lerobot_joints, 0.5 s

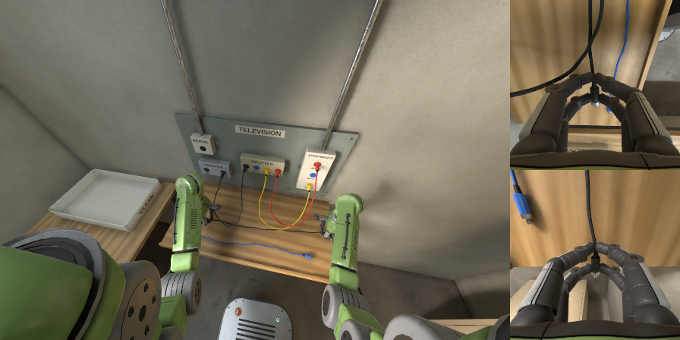R joints 11 2 16 88 51 -134 40, 470 -265 45, 0 2 -100, 100 -1 0, 0, tips 19 -6 147, 18 8 147, -18 12 146, -18 -11 146. L joints 16 -21 52 78 127 140 110, 424 288 95, 0 -2 -100, -100 2 0, 0, tips 18 5 147, 18 -9 148, -18 -11 146, -18 12 146. Torso joints 832. Base. Head 9 48. Camera 111 12 827, 66 11 -75, 16 -99 0
{"right_j1.pos": 10.6, "right_j2.pos": 1.6, "right_j3.pos": 16.3, "right_j4.pos": 87.5, "right_j5.pos": 50.8, "right_j6.pos": -133.7, "right_j7.pos": 40.1, "right_grip.pos": 0, "right_thumb_x.pos": 18.7, "right_thumb_y.pos": -6.1, "right_thumb_z.pos": 147.0, "right_index_x.pos": 18.4, "right_index_y.pos": 8.4, "right_index_z.pos": 147.4, "right_middle_x.pos": -18.4, "right_middle_y.pos": 12.0, "right_middle_z.pos": 146.2, "right_ring_x.pos": -18.4, "right_ring_y.pos": -11.3, "right_ring_z.pos": 145.5, "left_j1.pos": 15.7, "left_j2.pos": -21.4, "left_j3.pos": 51.9, "left_j4.pos": 78.0, "left_j5.pos": 127.4, "left_j6.pos": 140.0, "left_j7.pos": 109.7, "left_grip.pos": 0, "left_thumb_x.pos": 17.9, "left_thumb_y.pos": 4.7, "left_thumb_z.pos": 146.9, "left_index_x.pos": 18.4, "left_index_y.pos": -9.4, "left_index_z.pos": 147.7, "left_middle_x.pos": -18.4, "left_middle_y.pos": -11.2, "left_middle_z.pos": 146.4, "left_ring_x.pos": -18.4, "left_ring_y.pos": 12.1, "left_ring_z.pos": 146.2, "t1.pos": 831.9, "forward.pos": 0.0, "left.pos": 0.0, "turn_left.pos": 0.0, "pan.pos": 9.1, "tilt.pos": 48.1}

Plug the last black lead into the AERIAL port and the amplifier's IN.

{"right_j1.pos": 12.6, "right_j2.pos": -12.1, "right_j3.pos": 19.1, "right_j4.pos": 100.2, "right_j5.pos": 52.2, "right_j6.pos": -135.0, "right_j7.pos": 35.9, "right_grip.pos": 0, "right_thumb_x.pos": 18.6, "right_thumb_y.pos": 30.1, "right_thumb_z.pos": 119.6, "right_index_x.pos": 18.4, "right_index_y.pos": -41.0, "right_index_z.pos": 103.9, "right_middle_x.pos": -18.4, "right_middle_y.pos": -35.6, "right_middle_z.pos": 108.5, "right_ring_x.pos": -18.4, "right_ring_y.pos": 34.2, "right_ring_z.pos": 109.0, "left_j1.pos": 17.0, "left_j2.pos": -26.0, "left_j3.pos": 52.7, "left_j4.pos": 81.4, "left_j5.pos": 127.7, "left_j6.pos": 139.5, "left_j7.pos": 106.3, "left_grip.pos": 0, "left_thumb_x.pos": 18.2, "left_thumb_y.pos": -32.2, "left_thumb_z.pos": 119.1, "left_index_x.pos": 18.4, "left_index_y.pos": 41.3, "left_index_z.pos": 104.1, "left_middle_x.pos": -18.4, "left_middle_y.pos": 36.6, "left_middle_z.pos": 107.9, "left_ring_x.pos": -18.4, "left_ring_y.pos": -35.4, "left_ring_z.pos": 108.7, "t1.pos": 831.9, "forward.pos": 0.1, "left.pos": 0.0, "turn_left.pos": 0.0, "pan.pos": 9.2, "tilt.pos": 47.9}
